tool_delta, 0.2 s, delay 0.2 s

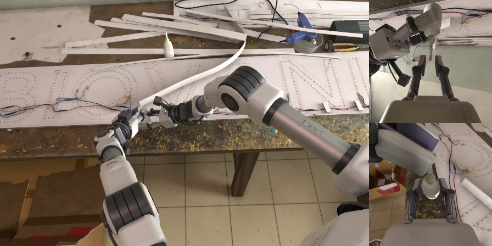R -202 976 573, -89 44 10, 11 0 99, 40. L -206 894 564, 26 50 83, -96 2 29, 22. Camera 1067, -5 87 50, 100 5 0

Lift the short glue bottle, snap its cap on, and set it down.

R493512484498500501491 L500499441501500500500
